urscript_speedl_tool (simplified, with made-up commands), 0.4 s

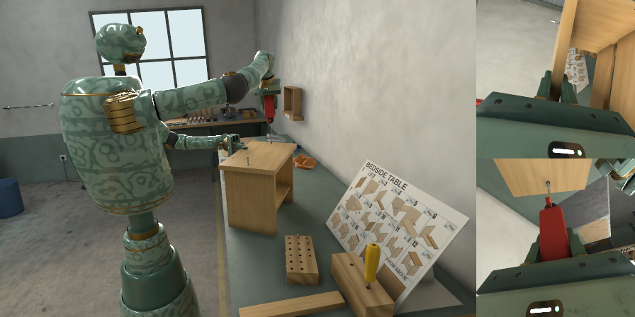R 130 171 1188, 15 87 47, -96 2 27, 42. L 6 352 1122, 51 0 -86, 0 100 0, 18. Base. Camera 1443, -2 32 95, 100 7 0

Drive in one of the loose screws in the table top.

right: speedl(in_tool([0.003, 0.000, 0.005, 0.00, 0.00, 0.00]), a=5)
right: rq_move(183)
left: speedl(in_tool([0.000, 0.000, 0.000, 0.00, 0.00, 0.00]), a=5)
left: rq_move(255)
set_base([0.000, 0.000, 0.000])
